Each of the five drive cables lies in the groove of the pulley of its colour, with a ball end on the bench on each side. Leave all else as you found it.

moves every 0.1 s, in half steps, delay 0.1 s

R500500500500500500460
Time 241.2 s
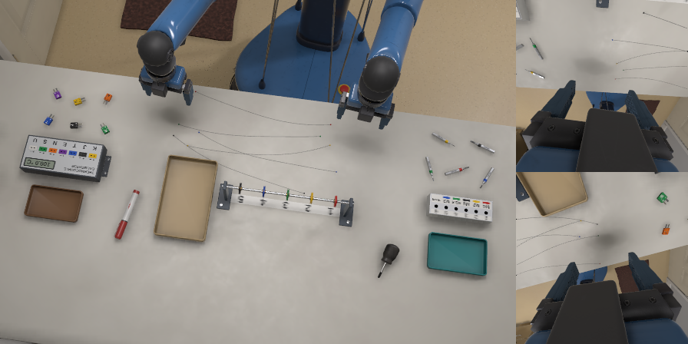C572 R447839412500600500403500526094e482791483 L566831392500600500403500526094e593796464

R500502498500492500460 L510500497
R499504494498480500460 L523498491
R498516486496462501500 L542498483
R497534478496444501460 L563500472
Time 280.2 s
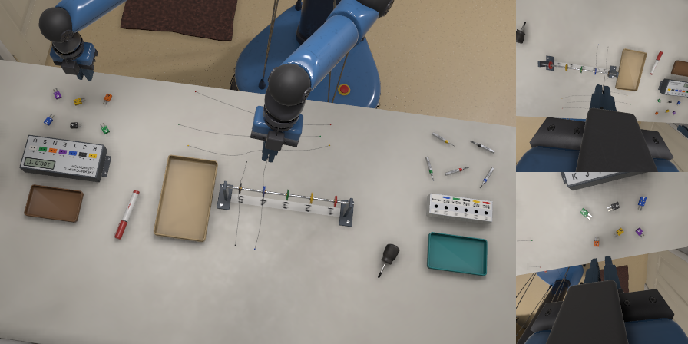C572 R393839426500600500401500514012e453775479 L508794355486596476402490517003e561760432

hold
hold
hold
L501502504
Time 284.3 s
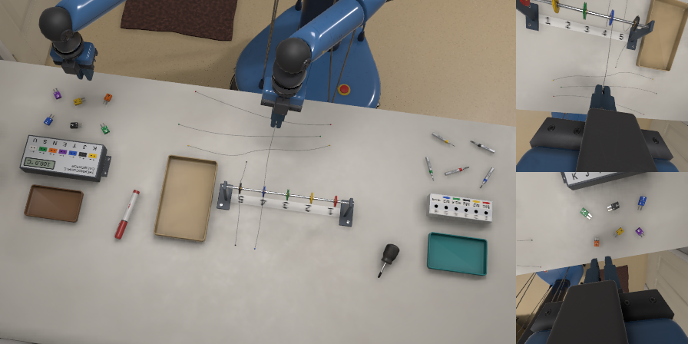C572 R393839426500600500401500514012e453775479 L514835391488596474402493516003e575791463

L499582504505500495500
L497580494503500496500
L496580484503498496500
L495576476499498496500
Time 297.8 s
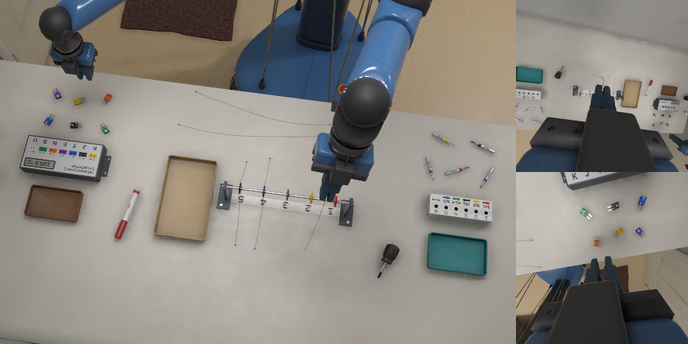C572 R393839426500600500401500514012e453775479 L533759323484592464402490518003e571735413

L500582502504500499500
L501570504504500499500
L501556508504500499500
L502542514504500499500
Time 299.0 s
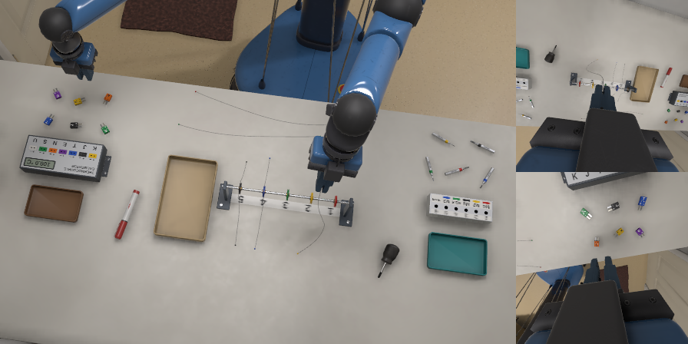C572 R393839426500600500401500514012e453775479 L535790338485595473402490516003e574760424

L506514544504500499500
L507512539504500499500
L507508535
L503504522
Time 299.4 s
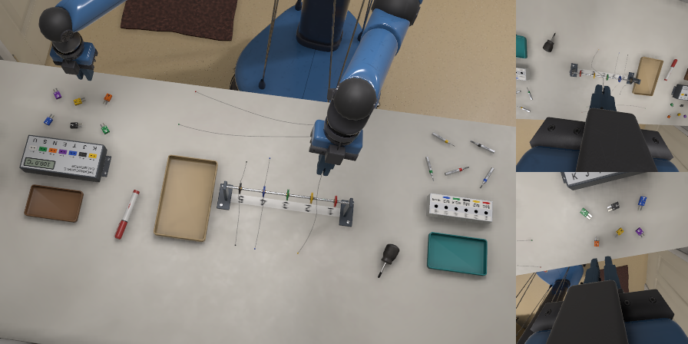C572 R393839426500600500401500514012e453775479 L537793348486596475402490516003e576768430

L501502508
hold
hold
hold
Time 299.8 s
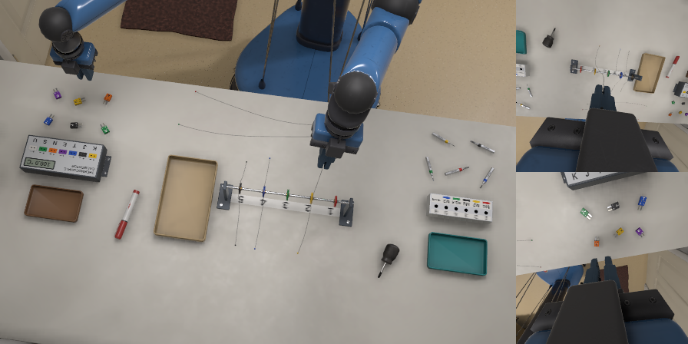C572 R393839426500600500401500514012e453775479 L537794351486596476402490516003e576770432

hold
hold
hold
hold
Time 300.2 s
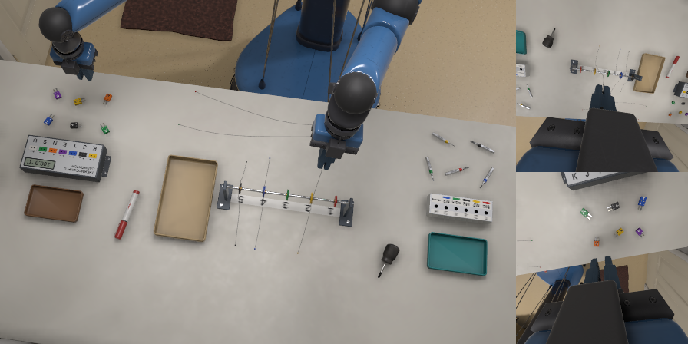C572 R393839426500600500401500514012e453775479 L537794351486596476402490516003e576770431

hold
hold
L502502504
L505504507
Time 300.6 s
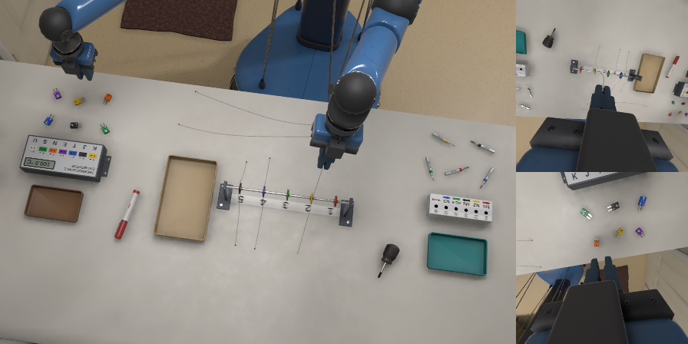C572 R393839426500600500401500514012e453775479 L537794351486596476402490516003e576770431

L505504509
L503504510
hold
hold
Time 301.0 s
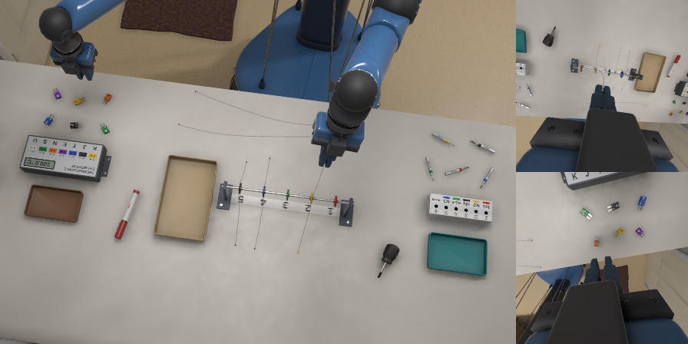C572 R393839426500600500401500514012e453775479 L538795353486596476402490516003e577772433

hold
hold
L502500502
L503502506
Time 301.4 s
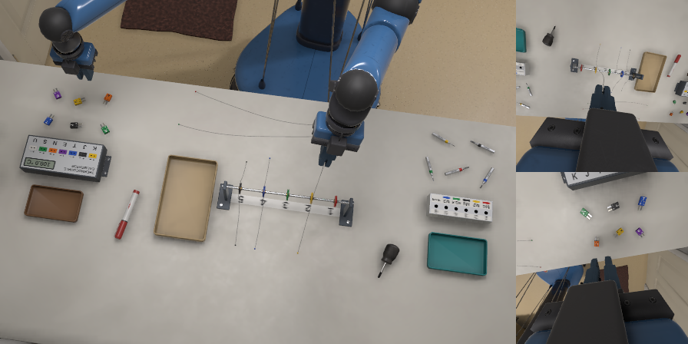C572 R393839426500600500401500514012e453775479 L538795353486596476402490516003e577772433

L503502508
L501504510
L502506514
L502510518498500500500
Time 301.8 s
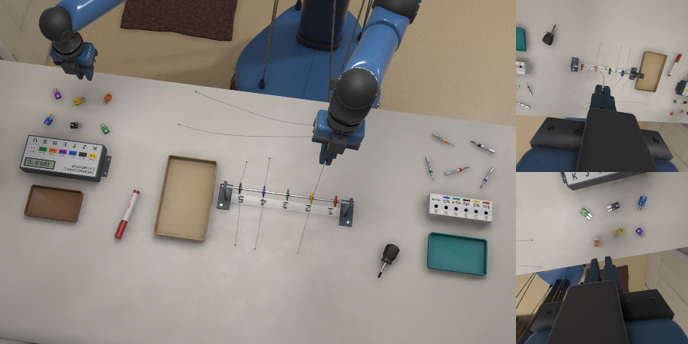C572 R393839426500600500401500514012e453775479 L538796354486596476402490516003e577774434

L503512522
L503514526498500500500
L504520532496500501500
L505524536
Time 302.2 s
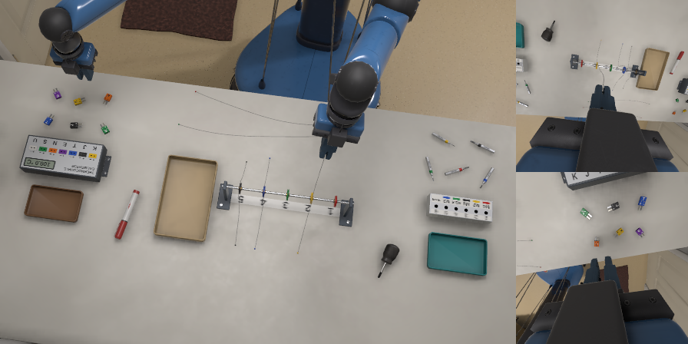C572 R393839426500600500401500514012e453775479 L539799359486596474402490516003e578778439

L505528538496500501500
L503532540
L503538542498500500500
L504546544
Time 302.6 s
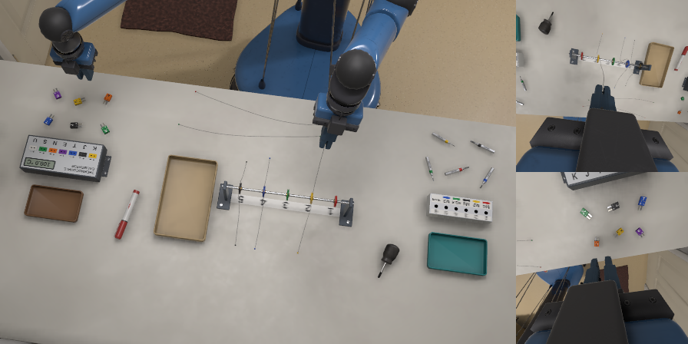C572 R393839426500600500401500514012e453775479 L540805367485595472402490517003e581785447

L504552548
L507560552
L507570554500500498500
L506578550501500496500
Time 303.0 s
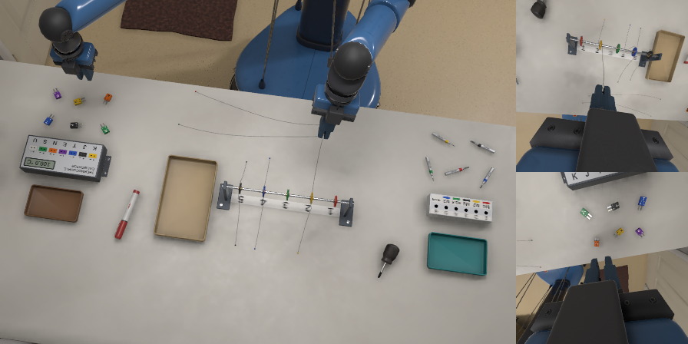C572 R393839426500600500401500514012e453775479 L541817378485595471402490517003e585792459

L506582544505500495500
L504582532507500495500
L505582522507498495500
L504582514507498495500
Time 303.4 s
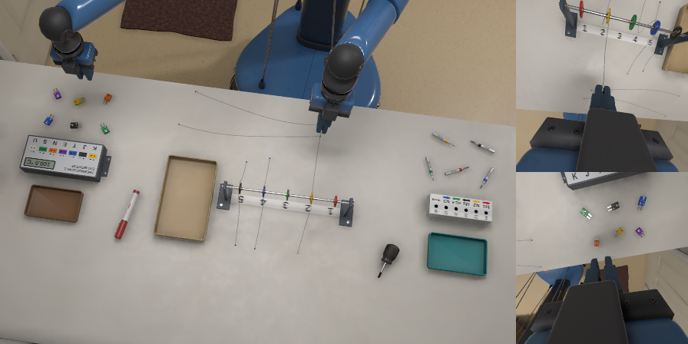C572 R393839426500600500401500514012e453775479 L542835387489596474402493516003e589796469

L501582508509498493500
L500582498509498493500
L499582490509500495500
L498578482509500495500
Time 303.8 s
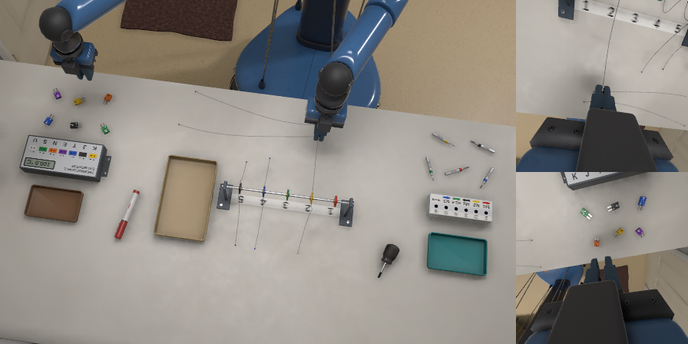C572 R393839426500600500401500514012e453775479 L542854389494598481401497514003e588796468

L497572476509500495500
L497560474508500497500
L497550476508500497500
L498536482506500499500
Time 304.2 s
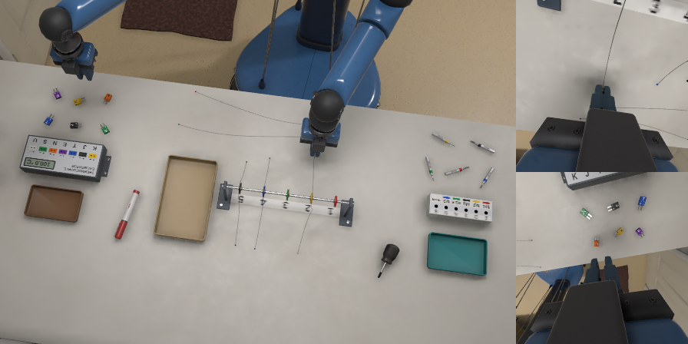C572 R393839426500600500401500514012e453775479 L541870384498599488401500514003e583791457

L499520490504500499510
L500508498
hold
hold
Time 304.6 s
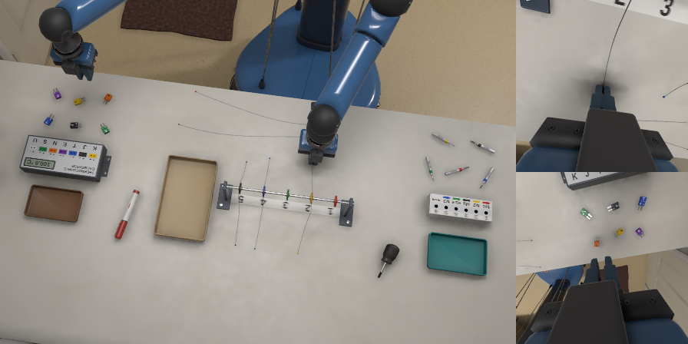C572 R393839426500600500401500514012e453775479 L541876381499600492401500514003e579786449

hold
hold
hold
hold
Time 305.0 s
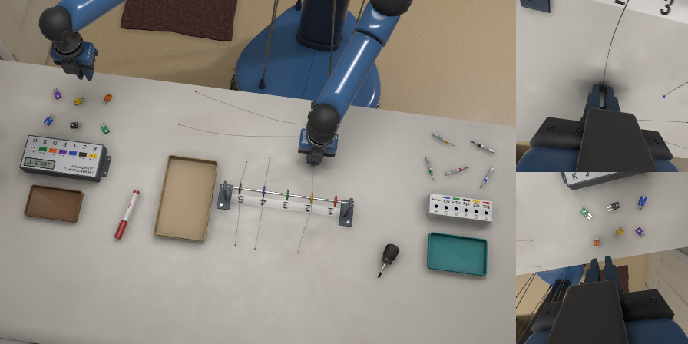C572 R393839426500600500401500514012e453775479 L541876381499600492401500514013e579786450

hold
hold
hold
hold
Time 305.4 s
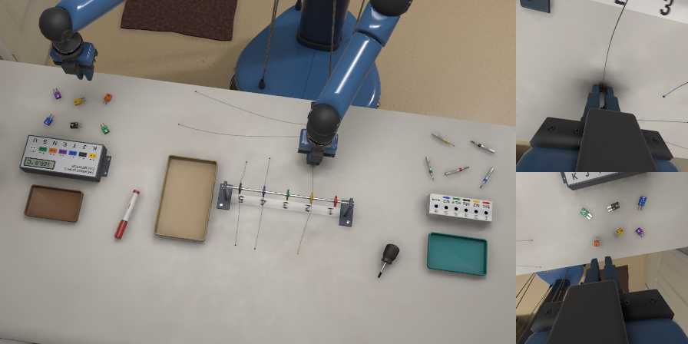C572 R393839426500600500401500514012e453775479 L541876381499600492401500514013e579786450

hold
hold
L500482500
L500464500
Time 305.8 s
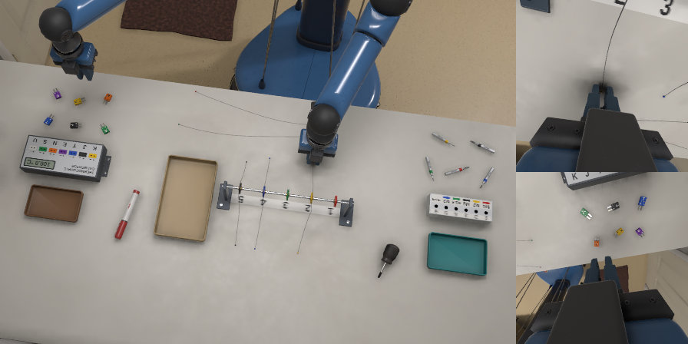C572 R393839426500600500401500514012e453775479 L541876381499600492401500514013e579786450

L503456506502506500500
L504456512502516498500
L506464517502534498500
L507478525503552496500
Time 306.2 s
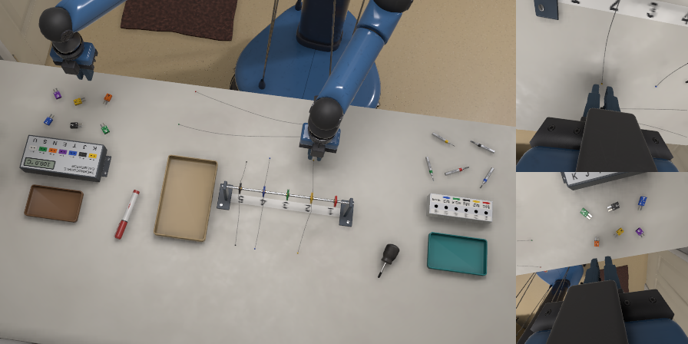C572 R393839426500600500401500514012e453775479 L541867382499600492402501520013e581789454

L510492533503570496500
L511498535503580496500
L511502537505586495500
L511502537505588495500
